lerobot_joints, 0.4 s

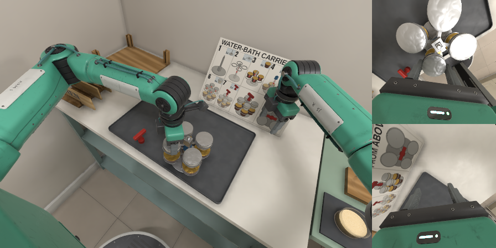R joints 102 24 -103 64 -77 87 -96, 743 -179 145, 0 0 -100, -71 -70 0, 71. L joints 91 29 -83 115 93 -96 -139, 477 62 132, 0 0 -100, -71 -70 0, 58. Torso joints 617. Base. Camera 216 -126 628, 55 30 -77, 54 -84 6
{"right_j1.pos": 101.9, "right_j2.pos": 24.0, "right_j3.pos": -103.3, "right_j4.pos": 64.2, "right_j5.pos": -76.7, "right_j6.pos": 87.1, "right_j7.pos": -95.8, "right_grip.pos": 65, "left_j1.pos": 90.6, "left_j2.pos": 29.1, "left_j3.pos": -83.4, "left_j4.pos": 115.4, "left_j5.pos": 93.4, "left_j6.pos": -96.2, "left_j7.pos": -139.1, "left_grip.pos": 53, "t1.pos": 617.4, "forward.pos": 0.0, "left.pos": 0.0, "turn_left.pos": 0.0}

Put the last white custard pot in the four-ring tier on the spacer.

{"right_j1.pos": 101.9, "right_j2.pos": 24.0, "right_j3.pos": -103.3, "right_j4.pos": 64.2, "right_j5.pos": -76.7, "right_j6.pos": 87.1, "right_j7.pos": -95.8, "right_grip.pos": 65, "left_j1.pos": 90.0, "left_j2.pos": 29.2, "left_j3.pos": -83.8, "left_j4.pos": 115.6, "left_j5.pos": 92.6, "left_j6.pos": -95.8, "left_j7.pos": -139.1, "left_grip.pos": 48, "t1.pos": 617.4, "forward.pos": 0.1, "left.pos": 0.1, "turn_left.pos": 0.0}
